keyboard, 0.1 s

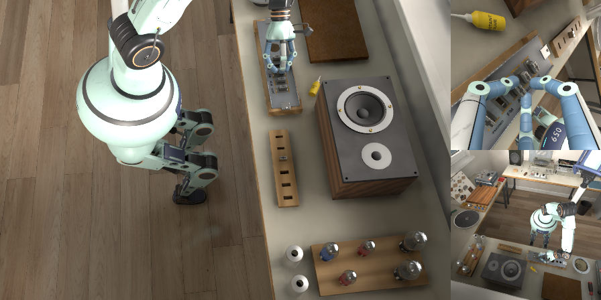R 155 1130 827, 4 72 -70, -83 -36 -42, 20, tips 0 -20 146, 14 8 145, -16 10 146. Base. Camera 1202, -2 90 43, 100 2 0

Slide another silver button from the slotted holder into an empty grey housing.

> f3 x15
